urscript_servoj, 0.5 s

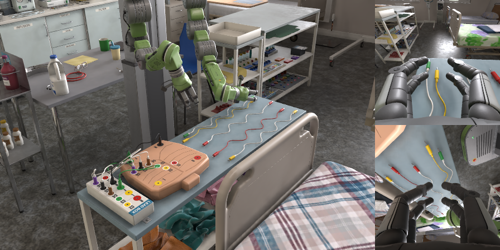R joints 24 -20 85 53 136 155 -56, 481 -282 169, 14 31 -94, -91 42 0, 17, tips 18 -16 147, 18 16 147, -18 16 146, -18 -17 147. L joints -33 15 40 19 3 -151 -88, 485 170 58, -1 94 -34, 100 1 0, 38, tips 18 27 147, 18 -27 147, -18 -27 147, -18 27 147. Torso joints 729. Base. Camera 1481 -1341 855, -61 63 -48, 73 68 -3
servoj([0.4195, -0.3533, 1.4764, 0.9305, 2.3777, 2.7045, -0.9691]) # right
rq_move(221) # right
set_thumb([0.018, -0.016, 0.147]) # right
set_index([0.018, 0.016, 0.147]) # right
set_middle([-0.018, 0.016, 0.146]) # right
set_ring([-0.018, -0.017, 0.147]) # right
servoj([-0.5752, 0.2592, 0.6905, 0.3372, 0.0584, -2.6310, -1.5412]) # left
rq_move(178) # left
set_thumb([0.018, 0.027, 0.147]) # left
set_index([0.018, -0.027, 0.147]) # left
set_middle([-0.018, -0.027, 0.147]) # left
set_ring([-0.018, 0.027, 0.147]) # left
set_torso([0.729])
set_base([0.000, 0.000, 0.0000])

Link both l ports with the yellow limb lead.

servoj([0.4194, -0.3525, 1.4764, 0.9293, 2.3776, 2.7047, -0.9692]) # right
set_thumb([0.018, -0.017, 0.147]) # right
set_index([0.018, 0.016, 0.146]) # right
servoj([-0.5567, 0.2365, 0.6701, 0.3704, -0.0032, -2.5647, -1.6006]) # left
rq_move(214) # left
set_thumb([0.018, 0.016, 0.147]) # left
set_index([0.018, -0.017, 0.147]) # left
set_middle([-0.018, -0.021, 0.147]) # left
set_ring([-0.018, 0.021, 0.147]) # left
set_base([0.000, 0.000, -0.0001])
